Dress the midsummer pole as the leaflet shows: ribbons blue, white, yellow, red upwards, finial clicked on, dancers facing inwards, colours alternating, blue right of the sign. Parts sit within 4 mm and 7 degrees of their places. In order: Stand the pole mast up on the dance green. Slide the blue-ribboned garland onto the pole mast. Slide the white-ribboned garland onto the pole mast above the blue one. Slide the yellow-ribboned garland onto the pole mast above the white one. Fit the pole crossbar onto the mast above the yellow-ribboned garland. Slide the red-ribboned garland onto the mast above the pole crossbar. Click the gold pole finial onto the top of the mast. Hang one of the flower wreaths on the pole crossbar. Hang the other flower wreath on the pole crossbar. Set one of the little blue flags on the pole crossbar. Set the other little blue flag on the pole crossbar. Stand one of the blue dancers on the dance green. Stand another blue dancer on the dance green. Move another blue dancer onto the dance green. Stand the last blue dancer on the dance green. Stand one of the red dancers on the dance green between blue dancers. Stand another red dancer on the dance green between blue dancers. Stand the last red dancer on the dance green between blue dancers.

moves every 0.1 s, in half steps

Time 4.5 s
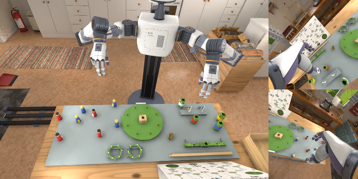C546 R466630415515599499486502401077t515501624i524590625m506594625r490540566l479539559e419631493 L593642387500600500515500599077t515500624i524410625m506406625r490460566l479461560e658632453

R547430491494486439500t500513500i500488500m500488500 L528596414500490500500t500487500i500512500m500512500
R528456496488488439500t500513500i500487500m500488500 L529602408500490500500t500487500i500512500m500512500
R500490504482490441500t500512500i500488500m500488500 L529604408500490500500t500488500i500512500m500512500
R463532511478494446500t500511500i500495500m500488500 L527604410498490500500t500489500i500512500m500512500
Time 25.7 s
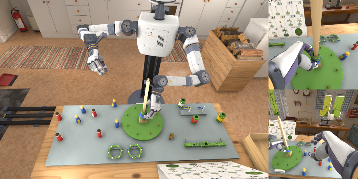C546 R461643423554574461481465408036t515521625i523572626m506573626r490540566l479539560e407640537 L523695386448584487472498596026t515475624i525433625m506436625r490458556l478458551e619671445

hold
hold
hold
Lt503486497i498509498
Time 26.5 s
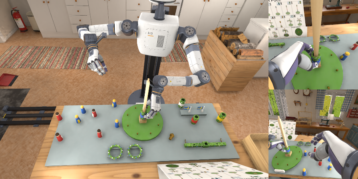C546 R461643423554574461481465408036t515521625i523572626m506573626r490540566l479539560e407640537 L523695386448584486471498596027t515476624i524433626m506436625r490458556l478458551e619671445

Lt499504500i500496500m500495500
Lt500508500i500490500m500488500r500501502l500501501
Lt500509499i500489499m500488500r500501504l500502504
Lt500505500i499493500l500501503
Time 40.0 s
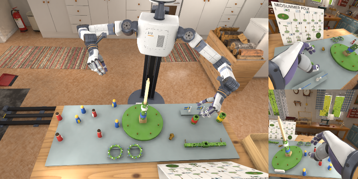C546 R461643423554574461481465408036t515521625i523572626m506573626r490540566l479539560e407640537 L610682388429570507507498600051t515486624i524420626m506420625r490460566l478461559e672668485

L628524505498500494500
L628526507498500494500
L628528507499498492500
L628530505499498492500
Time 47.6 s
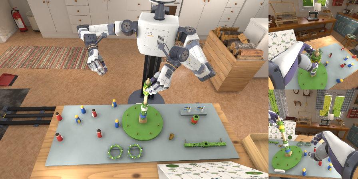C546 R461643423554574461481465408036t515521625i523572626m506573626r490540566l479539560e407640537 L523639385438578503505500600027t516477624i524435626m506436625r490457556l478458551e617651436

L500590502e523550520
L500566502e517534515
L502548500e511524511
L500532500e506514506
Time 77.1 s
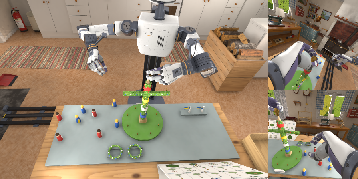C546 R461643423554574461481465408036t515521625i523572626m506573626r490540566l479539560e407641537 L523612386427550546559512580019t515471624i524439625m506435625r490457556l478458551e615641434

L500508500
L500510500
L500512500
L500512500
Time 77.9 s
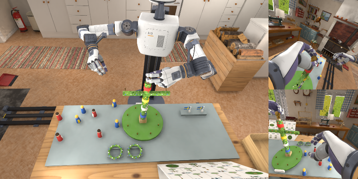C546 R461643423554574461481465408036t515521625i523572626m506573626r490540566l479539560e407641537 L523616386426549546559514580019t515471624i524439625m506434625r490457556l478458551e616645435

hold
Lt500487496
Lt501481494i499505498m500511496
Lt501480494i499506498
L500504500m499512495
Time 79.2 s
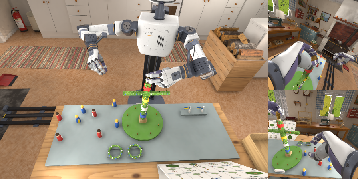C546 R461643424554574461481465408036t515521625i523572626m506573626r490540566l479539560e407641537 L523617386426549545559516580017t517468624i525438625m505434625r490457556l478458551e616646435

L498524496
L498524496
L498502496500500498500
hold
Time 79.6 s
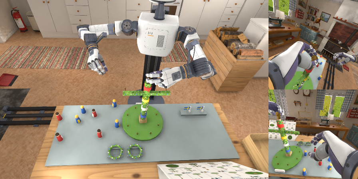C546 R461643424554574461481465408036t515521625i523572626m506573626r490540566l479539560e407641537 L523617386426549545559516579017t516468624i525438625m505434625r490457556l478458551e617646435

hold
hold
hold
hold
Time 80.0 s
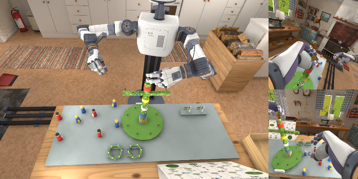C546 R461643423554574461481465408036t515521625i523572626m506573626r490540566l479539560e407641537 L523617386426550545559516579017t515468624i525439625m505434625r490457556l478458551e616646435

R506516478500500504500t500504500i500496500m500496500 L498504498502500498500t499478492i497509497m500515494
R513534455499498510500t501506499i500497499m500497499l500500499 L498502498t499491497i499504499m500506498
R519552429499496514500t502518496i499491498m500492497r500501498l500500498 Lt500501500i500499500m500499500
R524566412499496518500t501506499i500496499m500497499r500500499l500500499 Lt501502500i501497500m500497500
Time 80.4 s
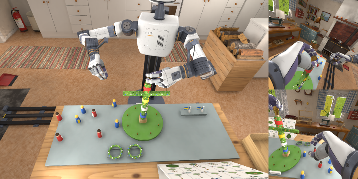C546 R463649415550577461484464408025t515528624i523568625m506568624r490540566l479539559e410650527 L523617386426550545559515580019t515470624i525438625m505433626r490457556l478458551e616645435

R527574400498496522500t501514496i500492498m500493498r500501498l500500498 Lt501504500i501495500m500495500
R526576396498496524500t499497501i501501501m500501501r500500501l500500501 L502500498t500511500i500488500m500490500r500502504l500501503
R522576391498496524500t499492502i501503501m500502501 L517488491i499488500m501492500
R518576391498496524500 L533478484t500507500i499492500m501497499r500502507l501502506
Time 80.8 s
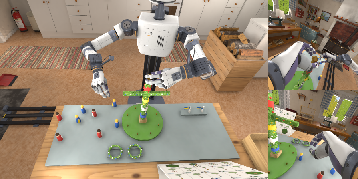C546 R468665393539584462494462408018t515533623i524565625m506566624r490540565l478539559e419662505 L524616385426550545559515580038t515479624i525427625m505424626r490459559l478459553e616645435

R516576391496496524500 L545482489498500504500t500502500i499498500
R518576391496496524500m500500501 L552496506491500509500m501502500l500500503
R524574391496496524500 L570516531483502519500r500500502l500500502
R530572392496494526500e574498413 L590530553476504526500r500500502l500500502
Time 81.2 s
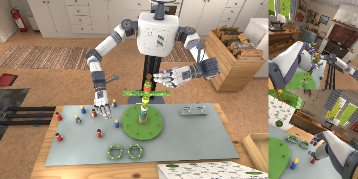C546 R472681370526589462504460408026t515526624i524567625m506567625r490540566l478539559e433666487 L535615386423547542558524578041t515481624i524425625m506425625r490459563l478460557e624650437

R534570394496496526500 L608540564474500526500r500500502
R533566400496496524500 L613546568474492522500r500500502
R528560420497496520500 L614552566479482511500l500500501
R518550439497498516500 L614556562484472499500e624542619
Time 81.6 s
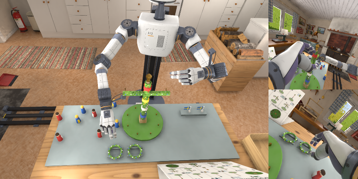C546 R479695350513592462515460409026t515526624i524567625m506567626r490540566l478539559e451664470 L558624399414542529548546575041t515481624i524425625m507426625r490459566l478461559e646669455

R509542465 L614558560491464487500
R503536486 L610562556498458478500
R496522496 L597562547504458472500
R496508498 L581560538510462471500e582442612
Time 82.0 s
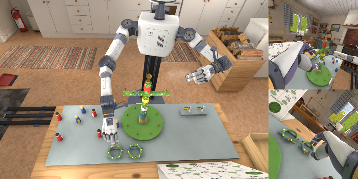C546 R480702345509592461516460410026t515526624i524567625m506567626r490540566l478539559e459664466 L581638409416555502530543585041t515481624i524425625m507426625r490459566l478461560e673665484

L578564532516462467500e553460596
L580572528521458463500e532478581
L577568524521460463500
L559552518518470471500
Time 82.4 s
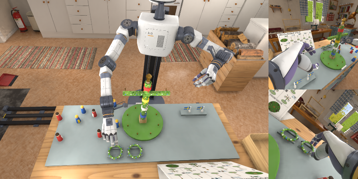C546 R480703345509592461516460410026t515526624i524567625m506567626r490540566l478539559e459664466 L598653415434574488512526596041t515481624i524425625m507426625r490459566l478461560e681659502

L535530509511482483500
L516514501507490492500
hold
hold
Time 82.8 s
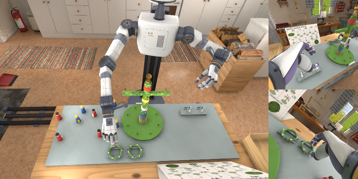C546 R480703345509592461516460410026t515526624i524567625m506567626r490540566l478539559e459664466 L603657416441580487505520598041t515481624i524425625m507426625r490459566l478461560e681659504

hold
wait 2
L502500500
hold
hold
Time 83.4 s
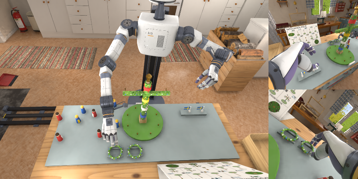C546 R480703345509592461516460410026t515526624i524567625m506567626r490540566l478539559e459664466 L603657416441580487505520598041t515481624i524425625m507426625r490459566l478461560e681660504

hold
R500512500500500502500
R498522500
R500534500
R500538498498500500500
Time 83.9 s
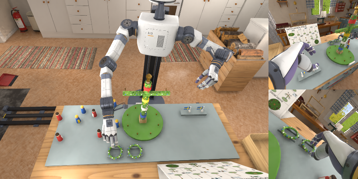C546 R480707345509592461516460410026t515526624i524567625m506567626r490540566l478539559e460665466 L603657416441580487505520598041t515481624i524425625m507426625r490459566l478461560e681660504

R500536498
R498528498t500505500i500496500m500495500
R500514498
Rt500505500i500496500m500494500
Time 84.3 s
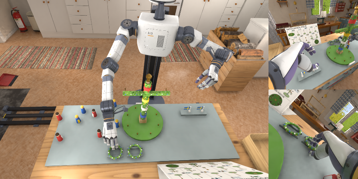C546 R480713344509591460516459410020t515529624i524564625m506564626r490540566l478539559e463666465 L603657416441580487505520598041t515481624i524425625m507426625r490459566l478461560e681660504

Rt500504500i500496500m500494500
R500500500t500504500i500496500m500494500
Rt500504500i500496500m500494499
Rt500504500i500496500m500494499
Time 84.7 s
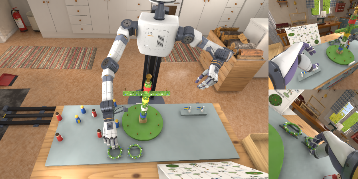C546 R480713344509591460516459410011t515533625i524560625m506558626r490540566l478539559e463666465 L603657416441580487505520598041t515481624i524425625m507426625r490459566l478461560e681660504

Rt500499500i500496500m500500499
Rt500504499i499500500m500499499
Rt501509497i499498499m500497498r500500499l501500499
Rt501514496i499497499m500494498r500500497l501500497
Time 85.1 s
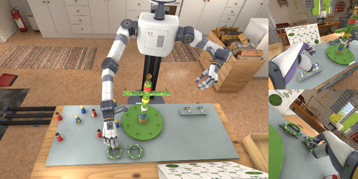C546 R480712344508591460516459410009t515534625i524559625m506557625r490540566l478539559e463666465 L603657416441580487505520598041t515481624i524425625m507426625r490459566l478461560e681660504

Rt501510497m500495498
Rr500500497
R500496500t500508498i499495498r500500497l501500498
R500474500l501501498
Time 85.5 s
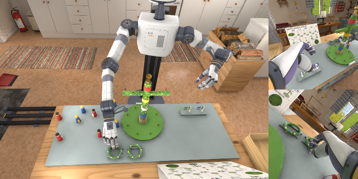C546 R480712344508591460516459410008t516535624i524559626m507557625r490540562l479539556e463666465 L603657416441580487505520598041t515481624i524425625m507426625r490459566l478461560e681660504

R500448502498498502500i499496498r500500497l500501498
R497436510496494504500t500509497r500500497l500500498
R492438524494488506500
R483438545485476513500m499495498r499501497l500500498e421498544
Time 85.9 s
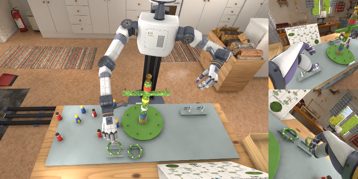C546 R479700346508590458521457412008t515535624i523558625m507557625r491540559l479540553e456665468 L603657416441580487505520598041t515481624i524425625m507426625r490459566l478461560e681660504

R477438569477464518500
R476442584472458522500t500510497m499494497
R482442589468456524500t501512496i499496499m500493497r500501499l500501499
R489444591466456526500i499495499
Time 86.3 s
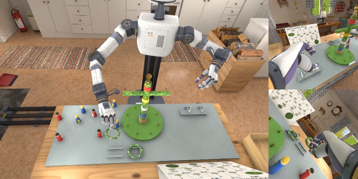C546 R474687362507582443551448432007t515535624i523558625m506557625r490541557l478540552e436665483 L603657416441580487505520598041t515481624i524425625m507426625r490459566l478461560e681660504

R497448592464460525500r500502499l500501499
R503450592462462523500t500512496l500501499
R507452595460464523500m499493497
R517454591460466523500
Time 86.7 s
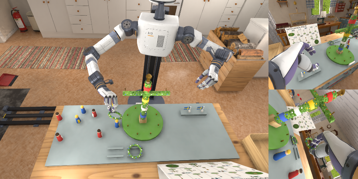C546 R475676381512566425576446464007t515536624i523558625m507557625r490543556l478542551e424667501 L603657416441580487505520598041t515481624i524425625m507426625r490459566l478461560e681660504

R532456587458468525500
R551458574456470523500
R566462563456470523500e506530530
R579466550458472521500
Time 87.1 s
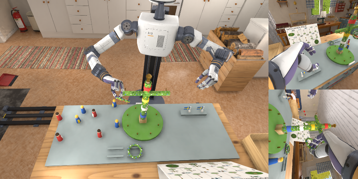C546 R485666397520543412589455498007t515536624i523558625m506557626r490543556l478542551e423673511 L603657416441580487505520598041t515481624i524425625m507426625r490459566l478461560e681660504

R587470538461476519500
R594476529465480516500
R597478521467482514500
R597482515469482514500e535522462
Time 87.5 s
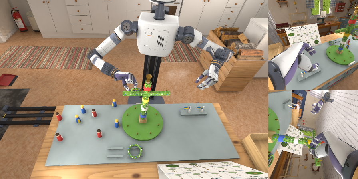C546 R505660404530522407593469522007t515536624i523558625m506557626r490543556l478542551e429679508 L603657416441580487505520598041t515481624i524425625m507426625r490459566l478461560e681660504

R601482511471482514500
R600482509471484512500
R600482509471484512500
R594484507471484512500t499511496i500495498
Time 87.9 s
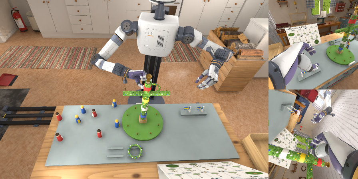C546 R526655406540504408591485539007t515536624i523558625m506557626r490543556l478542551e438683499 L603657416441580487505520598041t515481624i524425625m507426625r490459566l478461560e681660504

R584486504475486512500e541504455
R557490492483492509500
R528494480492496503500
R509500485
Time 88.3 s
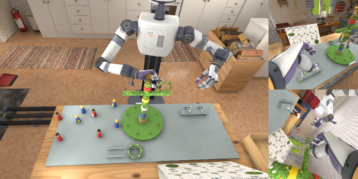C546 R540653404546495411589497546007t514535624i524557625m506557626r490543556l478542551e445684491 L603657416441580487505520598041t515481624i524425625m507426625r490459566l478461560e681660504

hold
hold
hold
R499498492504494502500
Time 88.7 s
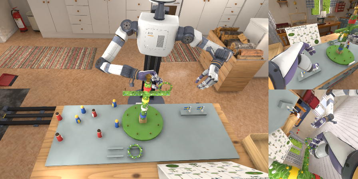C546 R540653404546495412588496547007t514535624i524557625m506557626r490543556l478542551e446684490 L603657416441580487505520598041t515481624i524425625m507426625r490459566l478461560e681660504

R497496484508490505500
R496492474510488505500
R496494470510490505500
R500500466
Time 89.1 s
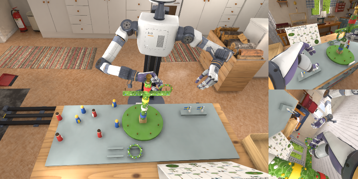C546 R539652398553503415585496553007t514535624i524557625m506557626r490543556l478542551e448681485 L603657416441580487505520598041t515481624i524425625m507426625r490459566l478461560e681660504

R500508468502498500500
R502514478
R499520488
R500522498t501511497i499497499m500492496
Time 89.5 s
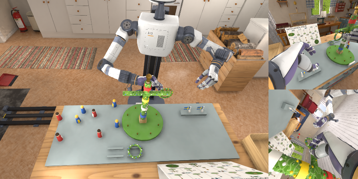C546 R539655394554503416584496554007t514535624i524557625m506557626r490543556l478542551e451682483 L603657416441580487505520598041t515481624i524425625m507426625r490459566l478461560e681660504

R500518500
hold
R500504500
hold
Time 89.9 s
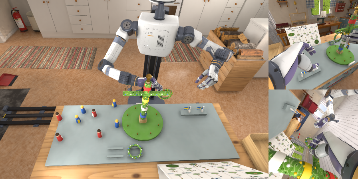C546 R540657394554503416584496553007t515535624i523558625m507556625r490543556l478542551e452683484 L603657416441580487505520598041t515481624i524425625m507426625r490459566l478461560e681660504

hold
Rt500509497i500497499m499494497
Rt500503499i500499500m500498499
Rt500499500i500501500m500501500
Rt500497500i500503500m500503500
Rt500495500i500505500m500505500
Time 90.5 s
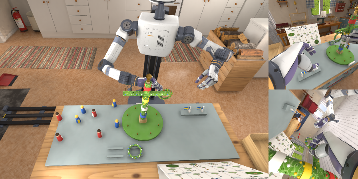C546 R539657394554503416584496553010t515533624i523559625m507558626r490543556l478542551e452683484 L603657416441580487505520598041t515481624i524425625m507426625r490459566l478461560e681660504

R498500504t500491500i500509500m500511500r500498504l501498504
R489500519t500494500i500506500m500508500r500499504l500499503
R479498535502500500500i500504500r500498507l501498506
R487492545516502497500l500499503e458488523
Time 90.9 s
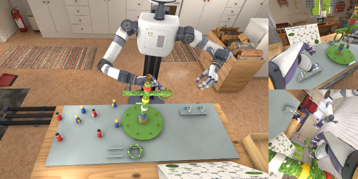C546 R537657398553503416584496553026t515526624i523567625m507567625r490541560l478540554e449684487 L603657416441580487505520598041t515481624i524425625m507426625r490459566l478461560e681660504

R499486544531506492500r500500504l500500503e455472513
R505488536543510489500r500500502l500500502e458464505
R496498526549512487500r500500502l501499502e462464505
R463522509553518482500l501499502e458476521 L500502500
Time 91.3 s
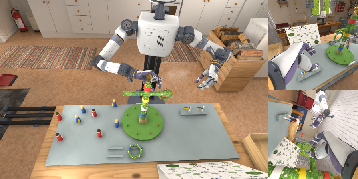C546 R537656406549524416587476544026t515526624i523567625m507567625r490541565l478539558e440677489 L603657416441580487505520598041t515481624i524425625m507426625r490459566l478461560e681660504

R426546491558524478500r500500501e455488541
R402562475554528478500e460496549
R392568462548530477500e469500546
R395574452548532477500
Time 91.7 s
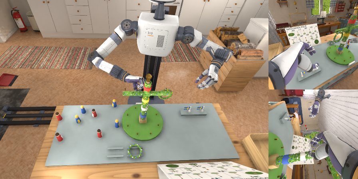C546 R518669402539549422586450512026t515526624i523567625m507567625r490541565l479539559e431675498 L603657416441580487505520598041t515481624i524425625m507426625r490459566l478461560e681660504

R402574441548534479500
R418572420548538479500
R435568399548542477500
R468560381546544477500
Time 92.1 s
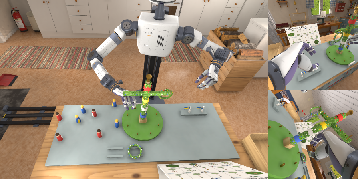C546 R499685386529569434574440470026t515526624i523567625m507567625r490541566l479539559e432674496 L603657416441580487505520598041t515481624i524425625m507426625r490459566l478461560e681660504

R496550367546546479500
R520538365541544481500e580462389
R530532366537542483500e602462389
R530528384531534486500
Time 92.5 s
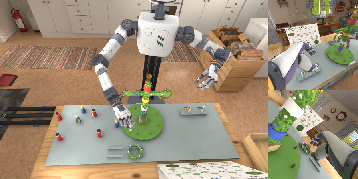C546 R501695359523584450549446432026t515526624i523567625m507567625r490541566l479539559e448668475 L603657416441580487505520598041t515481624i524425625m507426625r490459566l478461560e681660504

R525526410523526492500
R516528447512516495500
R510532477
R505522492
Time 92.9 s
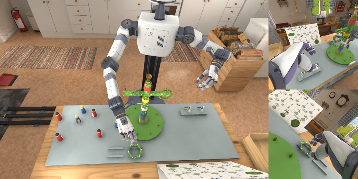C546 R504702346522588458537452420026t515526624i523567625m507567625r490541566l479539559e464665464 L603657416441580487505520598041t515481624i524425625m507426625r490459566l478461560e681660504

hold
hold
R500500500
R500502500
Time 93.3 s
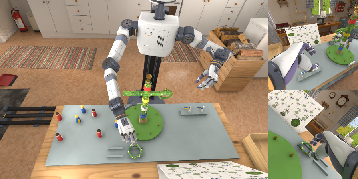C546 R504703346521588457537452421026t515526624i523567625m507567625r490541566l479539559e465665464 L603657416441580487505520598041t515481624i524425625m507426625r490459566l478461560e681660504

R500510500
R502522498
R502532496
R504538496500502502500
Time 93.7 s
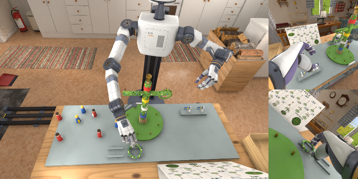C546 R504707346521588457537452421026t515526624i523567625m507567625r490541566l479539559e468667464 L603657416441580487505520598041t515481624i524425625m507426625r490459566l478461560e681660504

R504534496
R502526496t500505500i500496500m500495500
R500514496
Rm500494500
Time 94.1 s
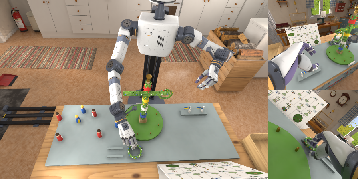C546 R505712345520588457537452420020t515529624i523564625m507564626r490541566l479539559e472668463 L603657416441580487505520598041t515481624i524425625m507426625r490459566l478461560e681660504

Rt500504500i500496500m500494500
Rt500504500i500496500m500494500
Rt500504500i500496500m500494500
Rt500504500i500496500m500494499
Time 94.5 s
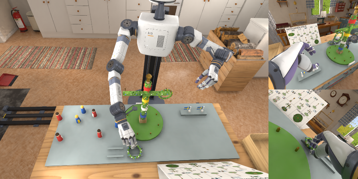C546 R505712345520588457537452420011t515533624i523560625m507558626r490541566l479539559e473668463 L603657416441580487505520598041t515481624i524425625m507426625r490459566l478461560e681660504

Rt500499500i500496500m499500499
Ri500495500
Rt500505499i500499500m499497499
Rt501512497i499499499m500494498r500500498l500501498
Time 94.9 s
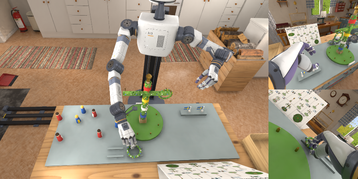C546 R505712345520588457537452420010t515532625i524557626m506557625r490541566l479539559e473668463 L603657416441580487505520598041t515481624i524425625m507426625r490459566l478461560e681660504

Rt500511497m500494499r500500497l501500497
Ri499497498l501500497
R500498500t500509497i500496498m500494497r500500497l501501498
R500476500m500493497r500500497l500500498
